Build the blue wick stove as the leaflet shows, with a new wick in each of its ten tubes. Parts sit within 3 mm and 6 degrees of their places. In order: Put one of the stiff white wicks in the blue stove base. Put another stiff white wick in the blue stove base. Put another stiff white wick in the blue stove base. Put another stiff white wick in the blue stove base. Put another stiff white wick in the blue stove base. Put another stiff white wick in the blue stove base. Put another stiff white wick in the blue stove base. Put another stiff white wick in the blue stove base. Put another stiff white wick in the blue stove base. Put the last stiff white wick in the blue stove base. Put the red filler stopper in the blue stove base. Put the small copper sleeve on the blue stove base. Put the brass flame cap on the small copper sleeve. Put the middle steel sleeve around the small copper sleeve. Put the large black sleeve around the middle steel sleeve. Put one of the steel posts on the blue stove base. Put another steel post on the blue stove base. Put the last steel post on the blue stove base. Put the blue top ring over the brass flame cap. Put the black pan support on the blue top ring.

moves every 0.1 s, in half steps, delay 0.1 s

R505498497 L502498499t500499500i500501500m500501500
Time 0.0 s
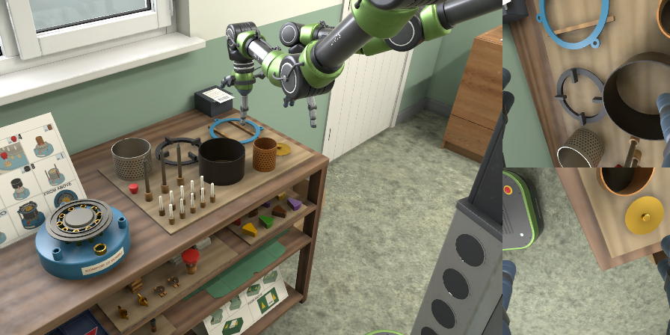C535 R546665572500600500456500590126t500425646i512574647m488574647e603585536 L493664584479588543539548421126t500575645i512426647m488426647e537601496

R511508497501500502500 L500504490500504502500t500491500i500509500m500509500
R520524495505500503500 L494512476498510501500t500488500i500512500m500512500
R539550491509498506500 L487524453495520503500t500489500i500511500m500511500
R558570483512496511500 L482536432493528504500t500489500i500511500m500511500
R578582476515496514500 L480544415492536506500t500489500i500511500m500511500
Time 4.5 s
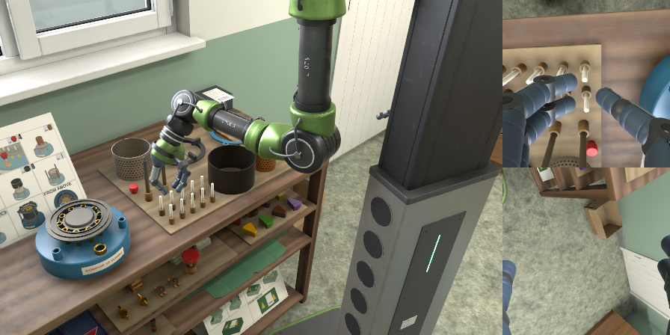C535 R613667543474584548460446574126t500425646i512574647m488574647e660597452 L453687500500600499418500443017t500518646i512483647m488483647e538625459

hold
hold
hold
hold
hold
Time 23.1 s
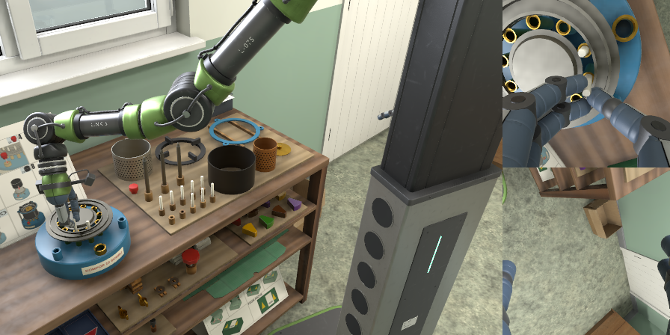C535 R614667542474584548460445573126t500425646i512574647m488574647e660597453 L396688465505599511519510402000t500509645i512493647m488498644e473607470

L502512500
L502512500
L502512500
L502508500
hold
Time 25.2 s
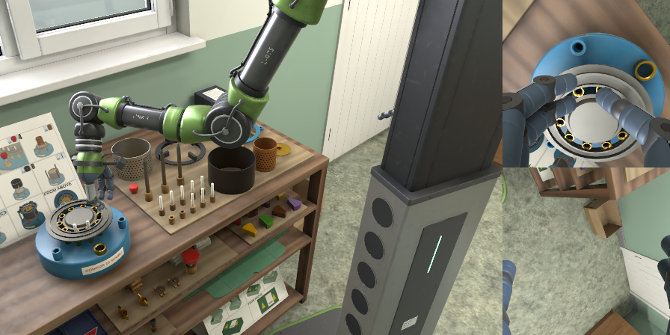C535 R614667542474584548460445574126t500425646i512574647m488574647e660597453 L415682481508599508486509401017t500517646i512483646m488484646e497620474

L610528587500548500500
L611534585500548500500
L611538583502548500500
L612540579502548499500
L614546574502548499500
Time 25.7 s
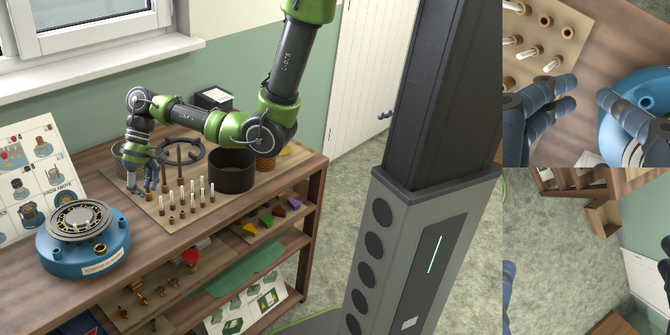C535 R614667542474584548460445573126t500425646i512574647m488574647e660597453 L438688500509600504453508412017t500517646i512483646m488484646e517625472

L613548569500546500500
L603548559500544500500
L587544548500542500500
L556544530502530499500
L529540515
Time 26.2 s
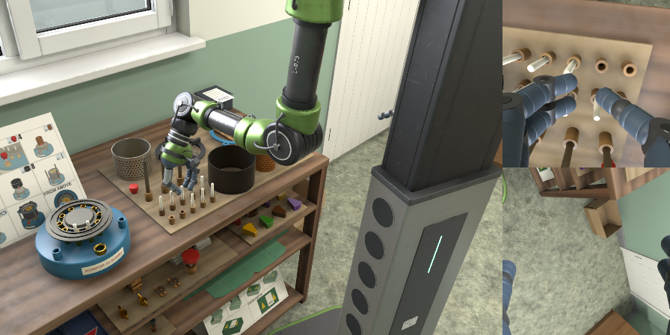C535 R614667542474584548460445573126t500425646i512574647m488574647e660597453 L461698514510600500427507433017t500517646i512483646m488484646e528626467

L509528504502506499500
L502516500
L500504500
hold
hold
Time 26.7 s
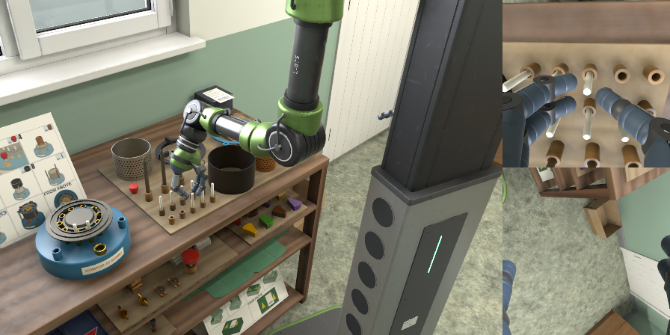C535 R614667542474584548460445573126t500425646i512574647m488574647e660597453 L464704516510599500422508438017t500517646i512483646m488484646e529626466

hold
hold
L499500498
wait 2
L500500500
hold
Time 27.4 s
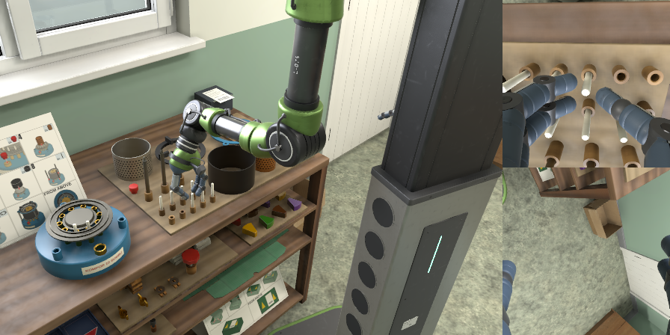C535 R614667542474584548460445573126t500425646i512574647m488574647e660597453 L464704516510599500422508438017t500517646i512483646m488484646e529626466

hold
L500502500t500495500i500505500m500505500
L500504500
L500504500t500494500i500505500m500505500
Lt500494500i500505500m500505500
Lt500494500i500505500m500505500
L502496500t500494500i500505500m500505500
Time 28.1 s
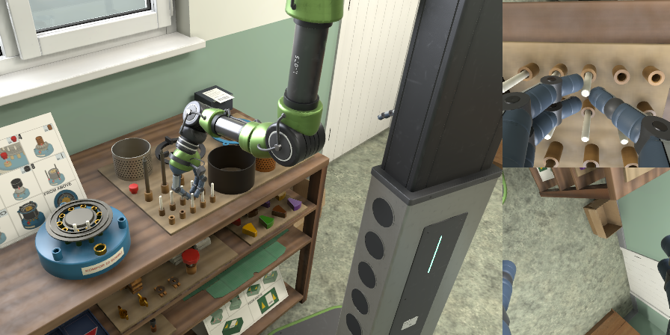C535 R614667542474584548460445573126t500425646i512574647m488574647e660597453 L464704516510599500422508438004t500510646i512489647m488490647e529626466

L502478500t500500499i500500499m500505500
L499458498500498500500t500497498i500503498m500501499
L477448484500490500500t500494497i500506497m500502498
L455446466500480500500t500491496i500508497m500504497
L427446447500470500500
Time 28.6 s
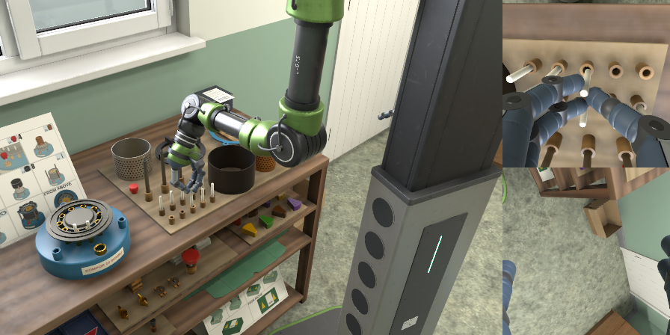C535 R614667542474584548460445573126t500425646i512574647m488574647e660597453 L462698515510599501424508436000t500507645i512490647m488495645e530626465

L409444434500466500500i500509497
L397442427500464500500
L390440427500462502500t500494498
L390438429498462501500
L389438433498462501500
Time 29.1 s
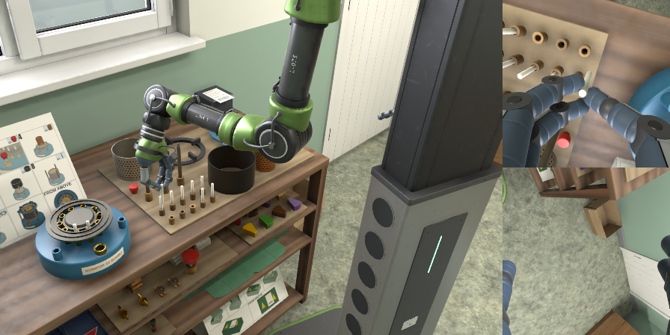C535 R614667542474584548460445573126t500425646i512574647m488574647e660597453 L442686501510599504442509419000t500506645i512490647m488496644e523626470

L385436439498460500500
L384438442500460500500
L381446441500464500500
L380458437500470502500
L382478429498478501500
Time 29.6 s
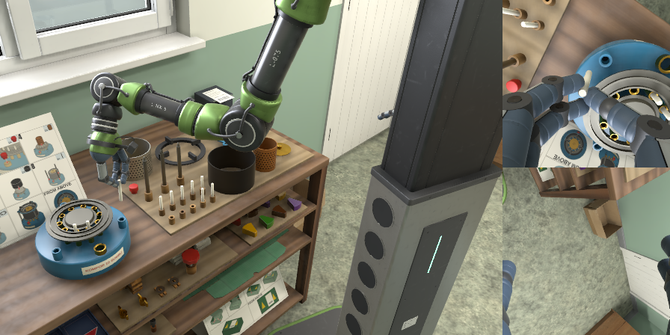C535 R614667542474584548460445573126t500425646i512574647m488574647e660597453 L418674488509599507467509406000t500506645i512490647m488496644e503622475

L385498422
L392516420498498501500
L402528422500506502500
L425530436500510502500
L449526456500512502500
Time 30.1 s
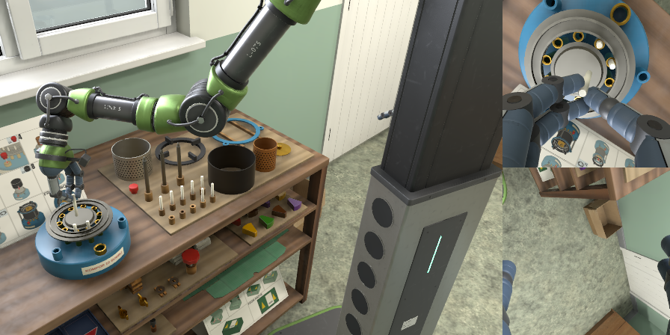C535 R614667542474584548460445573126t500425646i512574647m488574647e660597453 L394676472509599506472509404000t500506645i512490647m488496644e481612473

L475516477
hold
hold
hold
hold
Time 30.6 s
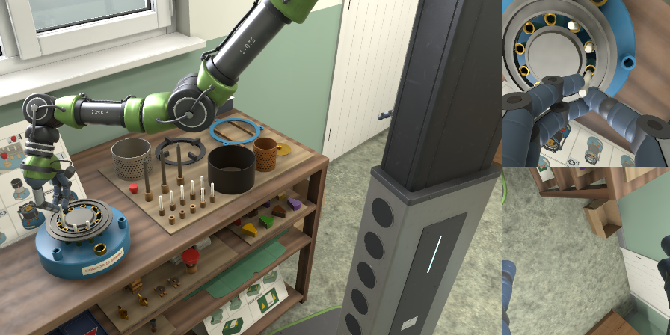C535 R614667542474584548460445573126t500425646i512574647m488574647e660597453 L389679468508599506468508406000t500506645i512490647m488496644e475608472

hold
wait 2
L504498501
hold
Lt500495498i500510496
hold
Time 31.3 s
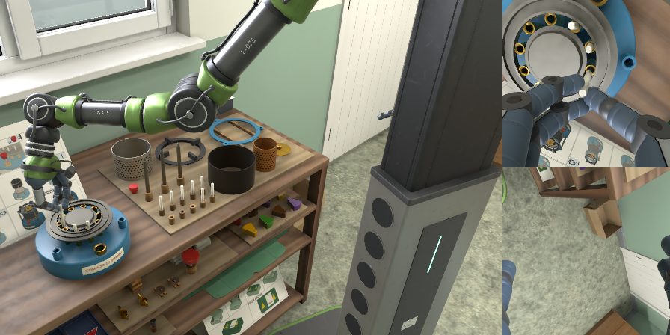C535 R614667542474584548460445573126t500425646i512574647m488574647e660597453 L389679468508600506468508406000t500506645i512490647m488496644e475608472

hold
L502498499
L501500496
L501502494
L501506496
L502510499
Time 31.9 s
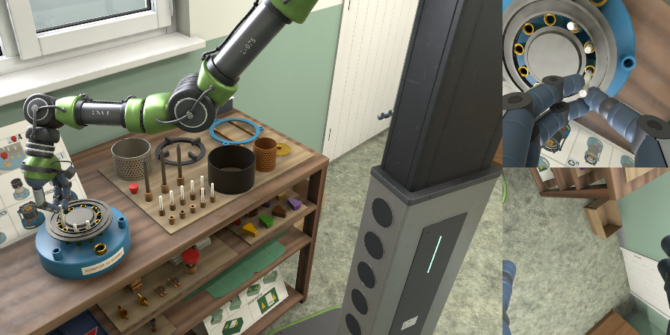C535 R614667542474584548460445573126t500425646i512574647m488574647e660597453 L389679467508600506468508406000t500507645i512490647m488496644e475608472

L502512500
L504512501
L502512500
L502512499
L502512499
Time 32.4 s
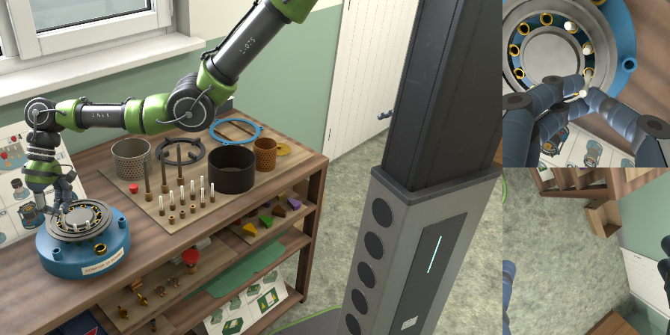C535 R614667542474584548460445573126t500425646i512574647m488574647e660597453 L389682467508600506468508406000t500507645i512490647m488496644e474608472

L502512499
L500512500
L500514500
L500512500
L500512500
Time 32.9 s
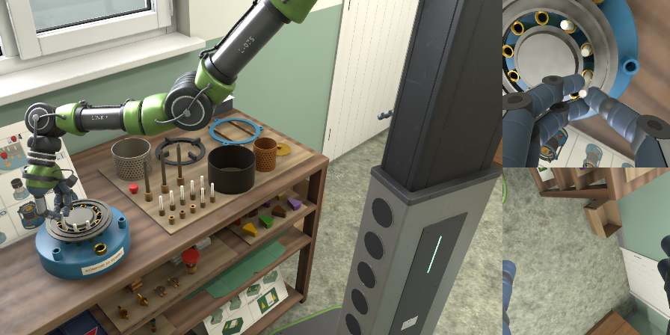C535 R614667542474584548460445573126t500425646i512574647m488574647e660597453 L389685467508600506468508406000t500507645i512490647m488496644e474607472

L500512498
L500512498
L502512499
L500512500t500496498m500501500
L502514500t500498499i500508497m500499501
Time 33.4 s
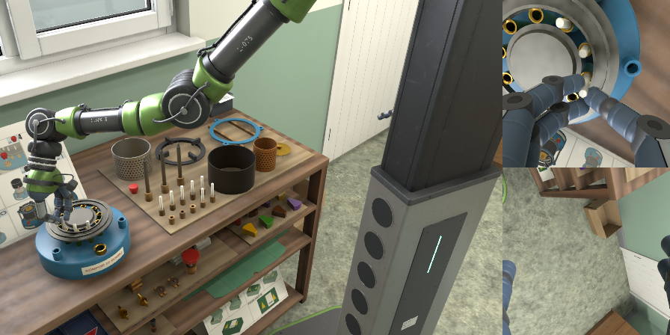C535 R614667542474584548460445573126t500425646i512574647m488574647e660597453 L389688467508600506468508406000t500507645i512490647m488496644e472606472

L502512500t500499500i500506498m500498501
L502514500i500505498
L502512500t500497499
L502510499
L502506499
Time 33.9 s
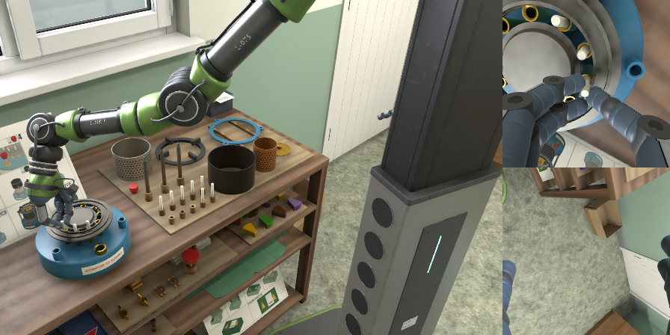C535 R614667542474584548460445573126t500425646i512574647m488574647e660597453 L388691467508599506468508406000t500508646i512491647m488495645e471605472

hold
hold
hold
L502498500t500498499i500503499
L502496500t500499500i500501500
Lt500501500i500499500m500499500
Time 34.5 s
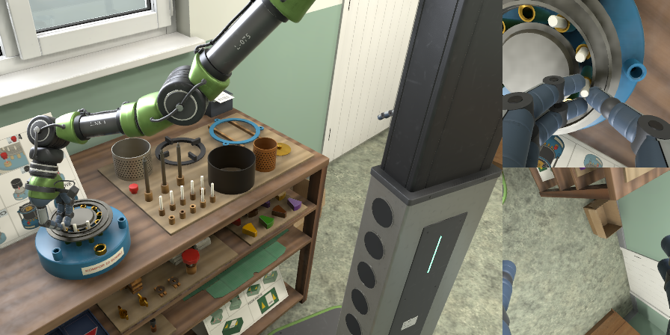C535 R614667542474584548460445573126t500425646i512574647m488574647e660597453 L389692467508600506468508406000t500508646i512490647m488495645e470605472

L502492500t500503500i500498500m500497500
L506480501t500504500i500497500m500496500
L515464506500502500500t500507500i500495500m500494501
L543452519500506500500t500507500i500494500m500492501
L576448535500508500500i500497500m500493501
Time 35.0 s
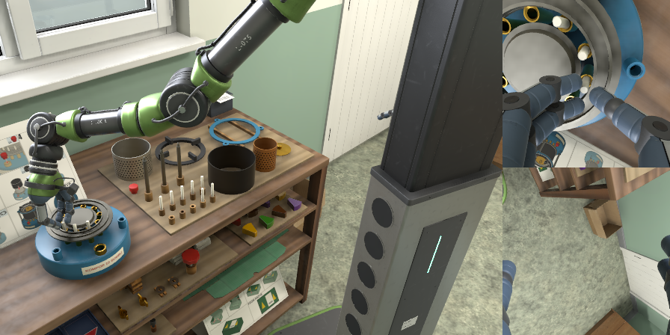C535 R614667542474584548460445573126t500425646i512574647m488574647e660597453 L389688468508600506467508406009t500514646i512486647m488490646e475608472

L603448548500510500500
L618448556502512500500
L623456561502518499500
L626468564500522498500m500499500
L625482568500528498500
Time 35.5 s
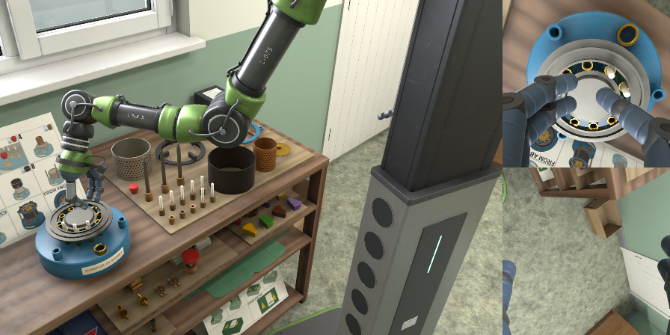C535 R614667542474584548460445574126t500425646i512574647m488574647e660597453 L408679477508600505460508409017t500518646i512484647m488484647e495619473

L625496570500534498500
L622512574500534498500
L619524577500532498500
L614536580500530500500
L608546580502528500500
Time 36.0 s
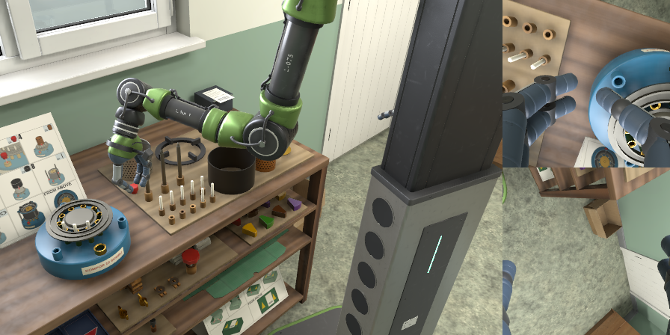C535 R614667542474584548460445573126t500425646i512574647m488574647e660597453 L434679492509600503441508420017t500518646i512484647m488483647e518625471

L603554581502524499500
L602558581502522499500
L600562580500522498500
L598562580500522498500
L594560577502522499500
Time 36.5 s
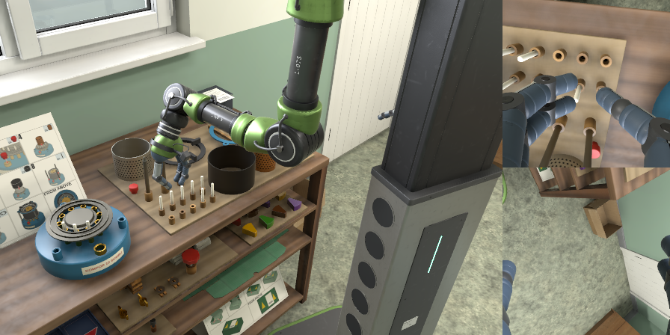C535 R614667542474584548460445573126t500425646i512574647m488574647e660597453 L456690510510600501427508432017t500518646i512484647m488483647e529626466

L584556570502520499500
L558552547502514499500
L531546526502508500500
L512532509
L503516503500502500500
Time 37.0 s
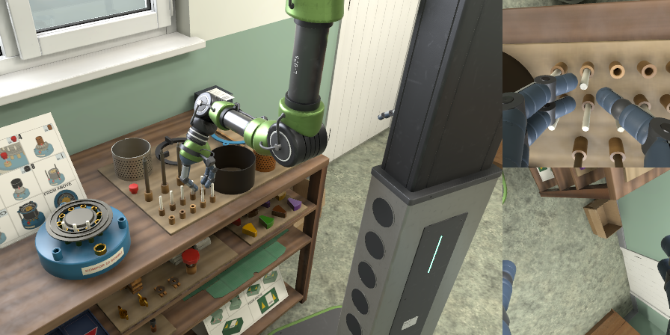C535 R614667542474584548460445573126t500425646i512574647m488574647e660597453 L471702522510600500419508442017t500518646i512484647m488483647e530626465

hold
hold
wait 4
L498500500
hold
hold
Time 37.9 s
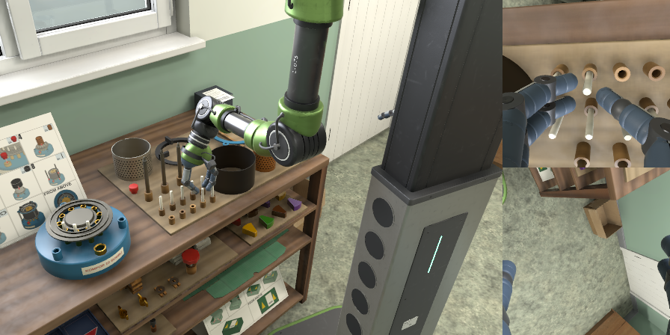C535 R614667542474584548460445573126t500425646i512574647m488574647e660597453 L471704523510600500419508443017t500518646i512484647m488483647e530626466

hold
L500502498t500495500i500505500m500504500
L500506498t500494500i500506500m500505500
Lt500494500i500506500m500505500
Lt500494500i500506500m500505500
Lt500494500i500506500m500505500
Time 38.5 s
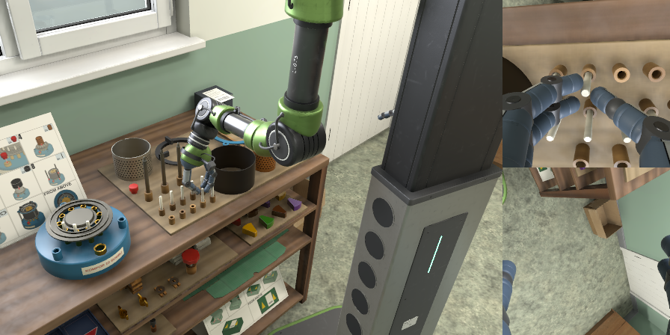C535 R614667542474584548460445573126t500425646i512574647m488574647e660597453 L471704523510599500419508442006t500512646i512489647m488488647e529626466

L502496500t500494500i500506500m500505500
L502478500t500499499i500501499m500505500
L499460498t500496498i500505497m500501499
L477446486500502500500t500493496i500508496m500503498
L451444471500504500500t500490495i500510496m500504497
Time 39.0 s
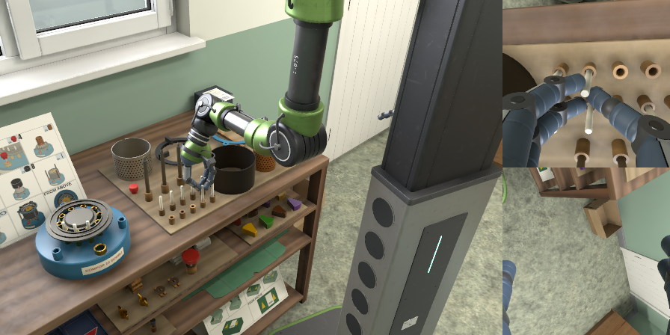C535 R614667542474584548460445573126t500425646i512574647m488574647e660597453 L471701523510600500419508443000t500509646i512491647m488494646e530626465

L423442454500506500500
L404440445500508500500t500492497i500510496
L394436439500508500500
L392436438500508500500i500511495
L392438436500508500500
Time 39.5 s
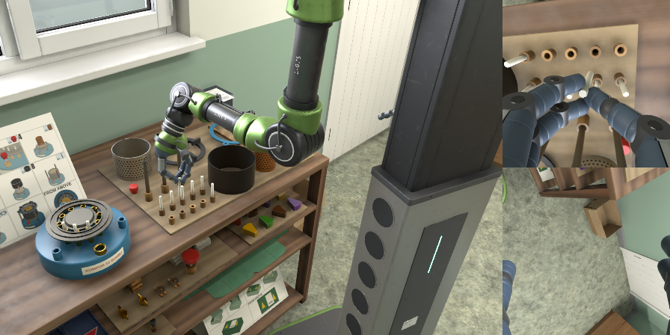C535 R614667542474584548460445573126t500425646i512574647m488574647e660597453 L453688513511599500416509447000t500507645i512491648m488496644e529626466

L390438438
L390440436498506501500
L388442437
L386450437498500501500
L382462436500496502500
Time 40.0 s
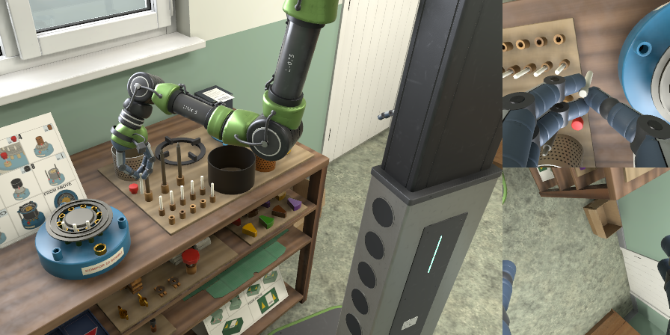C535 R614667542474584548460445573126t500425646i512574647m488574647e660597453 L430675499511599500414509450000t500507645i512491647m488496644e518625471

L380478435500494502500
L381494433500492500500
L381508433500492500500
L381518431500492502500
L384522434500492502500
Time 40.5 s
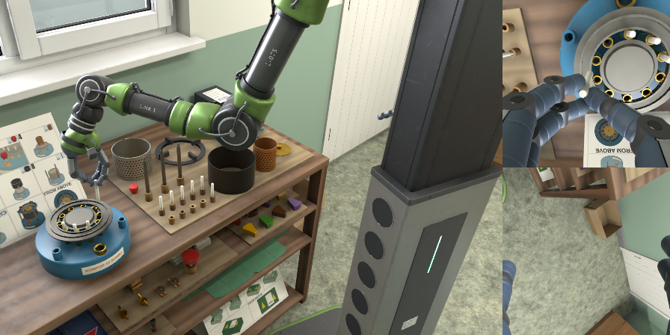C535 R614667542474584548460445573126t500425646i512574647m488574647e660597453 L404673485511599500416510446000t500507645i512491647m488496644e499620474

L394524439500494502500
L415522452500496502500
L443518465
L469512482500498502500
hold
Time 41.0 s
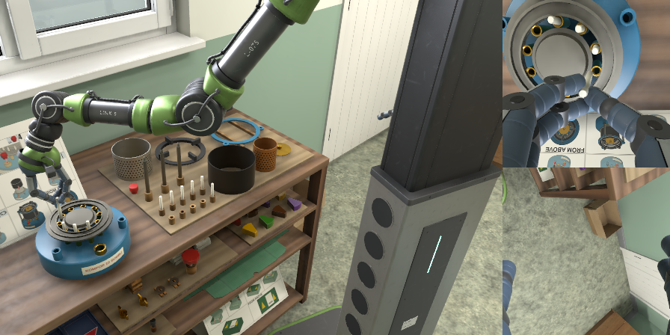C535 R614667542474584548460445573126t500425646i512574647m488574647e660597453 L385678474511599501418510443000t500507645i512491647m488496644e479611473

L499500498
hold
hold
hold
hold
hold
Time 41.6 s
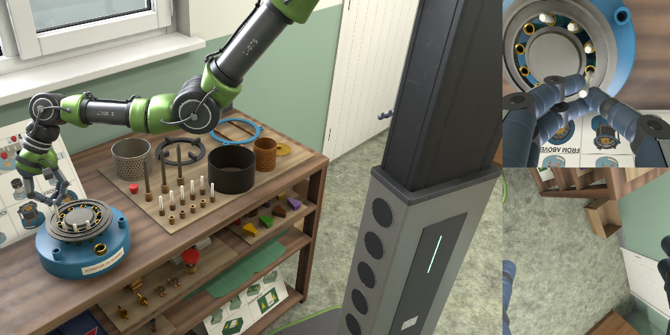C535 R614667542474584548460445573126t500425646i512574647m488574647e660597453 L384679474511599500419509443000t500507645i512491647m488496644e477610472

L504496501
hold
hold
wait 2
L502502499
L502508499
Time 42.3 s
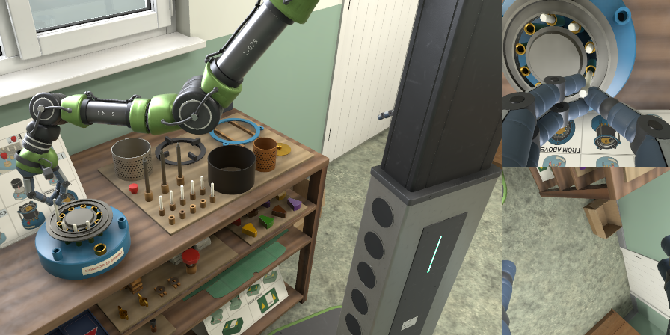C535 R614667542474584548460445573126t500425646i512574647m488574647e660597453 L384679474511599500419509443000t500507645i512491647m488496644e478610472

L502512499
L502512499
L502512499t500494498i500512495
L502512499
L502512500
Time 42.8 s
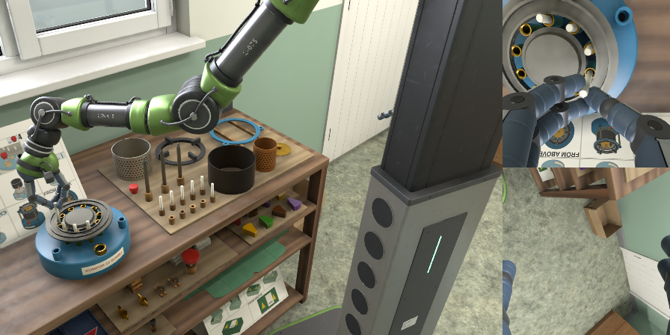C535 R614667542474584548460445573126t500425646i512574647m488574647e660597453 L384681473511599500419509443000t500507645i512491647m488496644e477610472

L502512500
L500512500
L500514500
L500512500
L502512500
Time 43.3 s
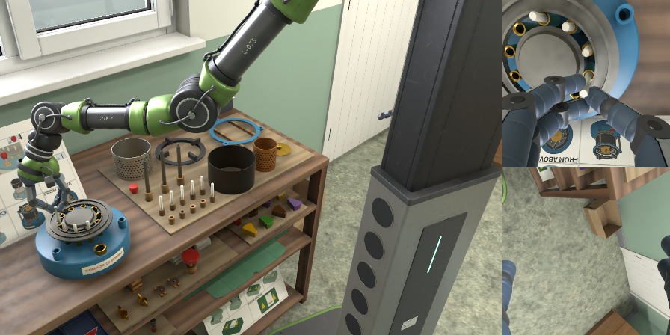C535 R614667542474584548460445573126t500425646i512574647m488574647e660597453 L384684473511599500419509443000t500507646i512491647m488496644e476609473

L500512502
L500512502
L500512502
L502512500
L502512500
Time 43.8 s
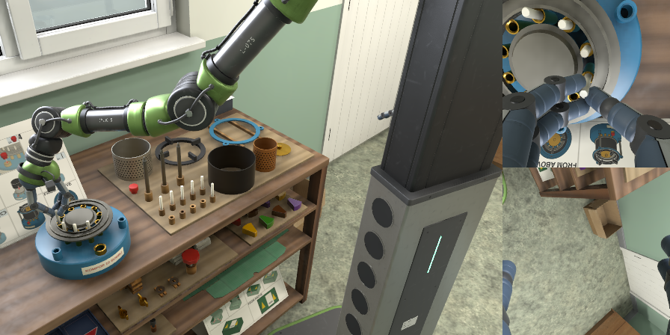C535 R614667542474584548460445573126t500425646i512574647m488574647e660597453 L384688474511599500419509443000t500507646i512491647m488496644e475608473

L502512499
L502512499
L502514499
L502512500
L502512500
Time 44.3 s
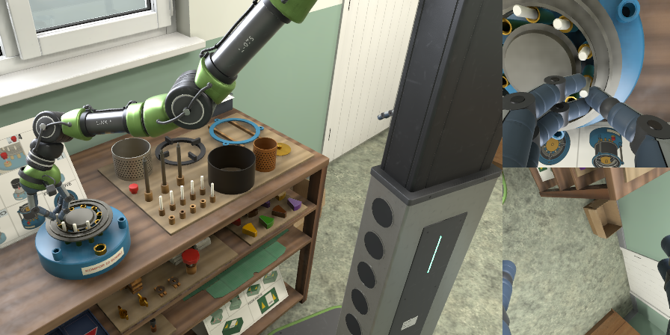C535 R614667542474584548460445573126t500425646i512574647m488574647e660597453 L384691474511599500419509443000t500507646i512491647m488496644e474607473

L502508500
hold
hold
hold
Lt500496499i500507498m500501500
L502496499t500499500i500501500m500501500
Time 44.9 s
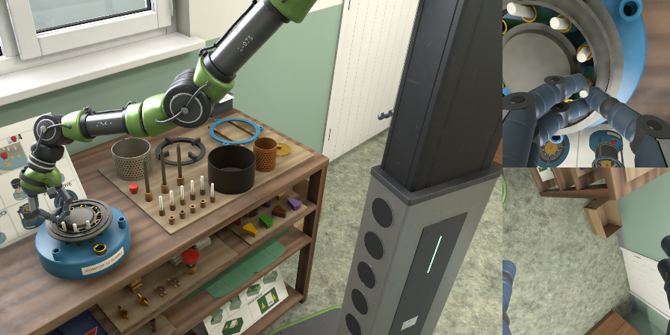C535 R614667542474584548460445573126t500425646i512574647m488574647e660597453 L384692474511599500419509443000t500507646i512491647m488496644e473607473

Lt500501500i500499500m500498500
L504494501t500503500i500498500m500497500
L507478504t500504499i500497499m500495500
L515462508t500508499i500494499m500492501
L542450521500502500500t500508499i500494499m500492501
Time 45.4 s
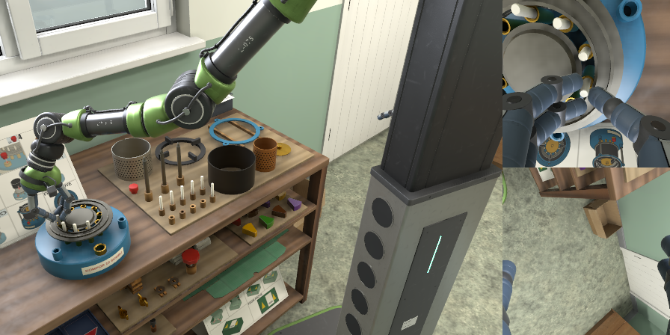C535 R614667542474584548460445573126t500425646i512574647m488574647e660597453 L384690474511599500419509443004t500511646i512488647m488493644e474607473

L571446536500504500500i500496499m500493501
L597442551500506500500t500502500m500495501
L611440559500506500500
L617440562500506500500m500498501
L620446563500506500500
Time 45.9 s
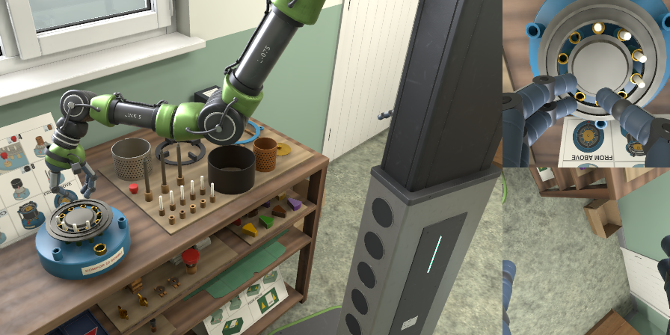C535 R614667542474584548460445574126t500425646i512574647m488574647e660597453 L400679483510600500417508445017t500518645i512483646m488485646e491617474

L622460563500508498500
L624476564500508498500
L622502563
L618524562500504498500
L616542564
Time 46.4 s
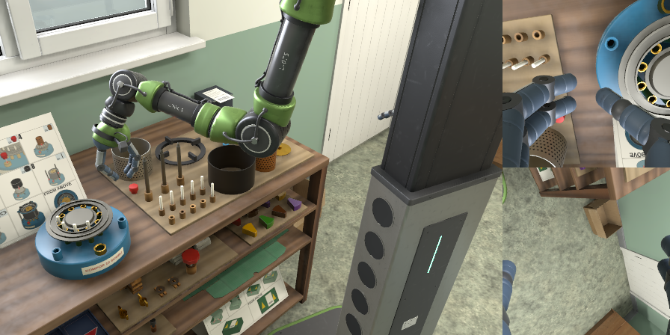C535 R614667542474584548460445573126t500425646i512574647m488574647e660597453 L427674498510600499414508449017t500517645i512483646m488484646e515625472

L614550565500498498500
L613556567
L611556567500494500500
L611558567500494500500
L611558567500494500500
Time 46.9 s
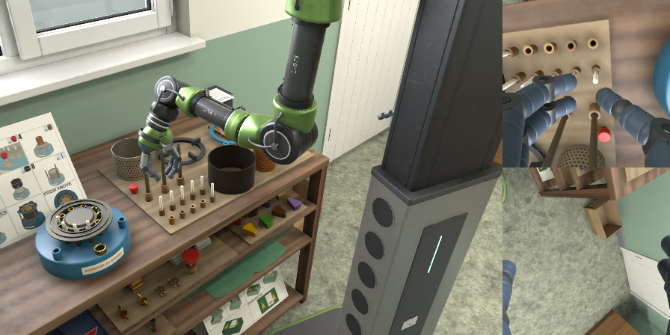C535 R614667542474584548460445573126t500425646i512574647m488574647e660597453 L449684511510600499415508448017t500517645i512483646m488484646e526626468

L613558567500494498500
L609556568502492499500
L606556563502492499500
L593552558
L567550539500496500500
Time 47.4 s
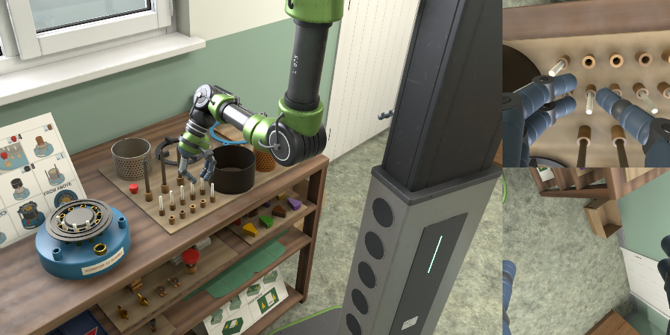C535 R614667542474584548460445573126t500425646i512574647m488574647e660597453 L472697525510600500418508444017t500517645i512483646m488484646e530626466

L537544524
L515532508
hold
L500504500
hold
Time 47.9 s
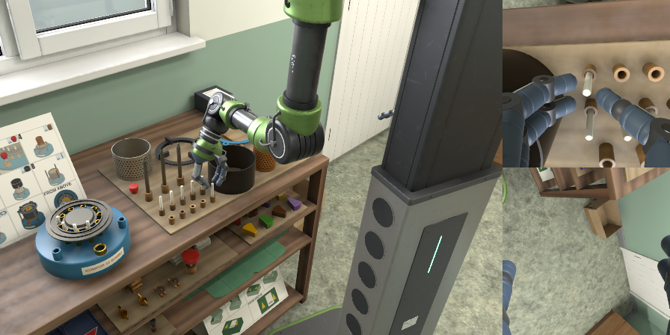C535 R614667542474584548460445573126t500425646i512574647m488574647e660597453 L478704529510600500418508443017t500517645i512483646m488484646e529626467

hold
hold
hold
L498500500
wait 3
L500502500t500497500i500503500m500504500
L500504500t500496500i500504500m500505500
Lt500496500i500504500m500505500
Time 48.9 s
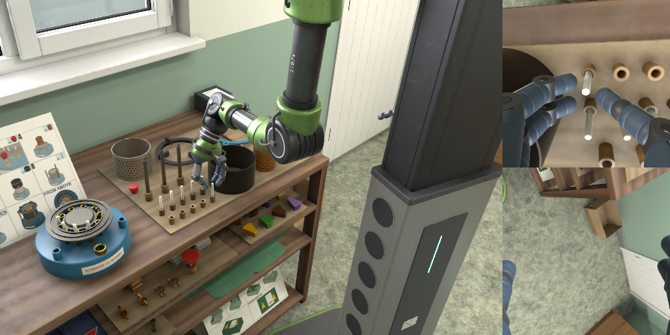C535 R614667542474584548460445573126t500425646i512574647m488574647e660597453 L478704529510600500418508443014t500516645i512484646m488485647e529626467

L500502500t500496500i500504500m500505500
Lt500496500i500504500m500505500
L502496500t500496500i500504500m500505500
L502480500t500496500i500504500m500505500
L499460498t500496500i500505500m500504500
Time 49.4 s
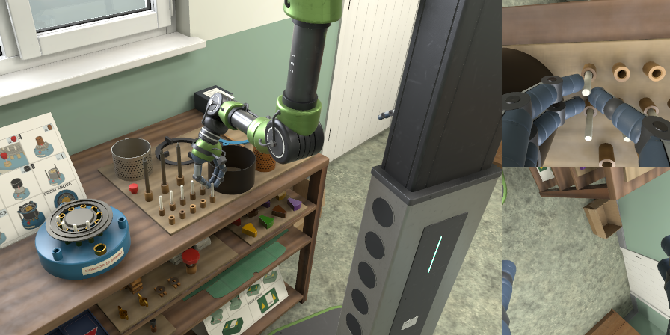C535 R614667542474584548460445573126t500425646i512574647m488574647e660597453 L478704529510600500418508443002t500510645i512490647m488493647e529626467

L479450486t500499499i500501499m500501499
L456450470500502498500t500496498i500504498m500502498
L429450454500504498500t500493496i500506497m500504497
L411450443500506500500
L399448436500508500500i500507497m500504499
